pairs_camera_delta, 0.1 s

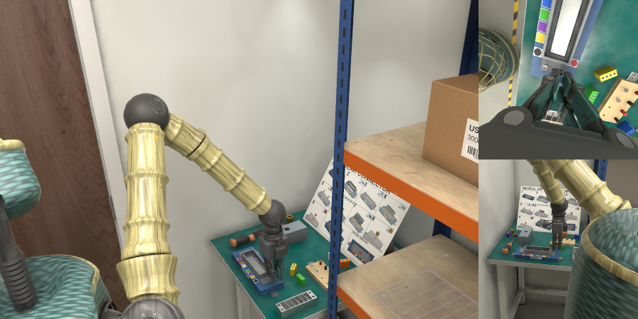R 115 372 1407, 6 90 43, 90 -24 36, 8. Camera 1009, -6 -90 -43

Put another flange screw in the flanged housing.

position x=+0 y=+2 z=+1 rotation rx=+0.0 ry=+0.0 rz=-0.1 grip=-8
